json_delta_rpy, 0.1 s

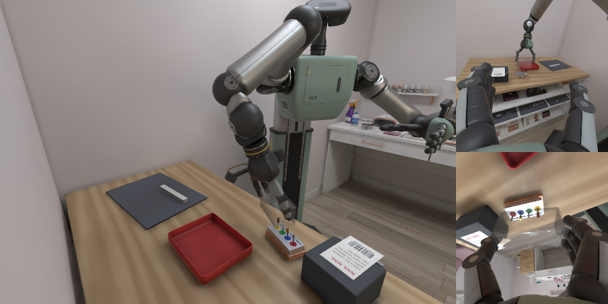R 519 -397 137, 0 36 -93, -100 1 1, 105, tips 0 -64 145, 23 59 147, 0 59 147, -23 59 146. L 479 50 267, 0 -100 -7, -100 -1 6, 126, tips 0 76 145, 23 -74 147, 0 -74 147, -23 -74 147. Base. Camera 988 -640 453, -92 23 -33, 25 97 -1

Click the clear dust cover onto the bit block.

{"right": {"position": {"x": 5.9, "y": 5.8, "z": -3.2}, "rotation": {"roll": 0.1, "pitch": -0.1, "yaw": 3.2}, "grip": 0.72}}
